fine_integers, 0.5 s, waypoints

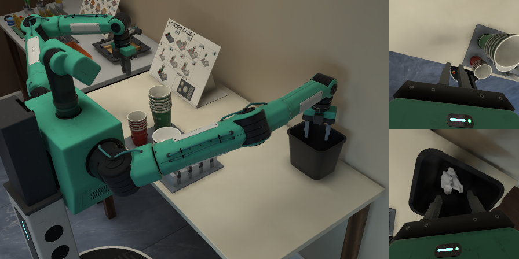R 790 -407 148, -1 0 -100, 52 -85 0, 60. L 449 303 262, 0 0 -100, 1 -100 0, 18. Camera -394 -1207 1191, 50 64 -59, 77 -64 -5
78964,-40652,14844,30249,8469,-106,6022,44865,30337,26208,-31411,-170,78,1778

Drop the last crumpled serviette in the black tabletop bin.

70754,-38973,20100,30247,8456,-110,6022,44790,30352,26238,-31417,-173,69,1778
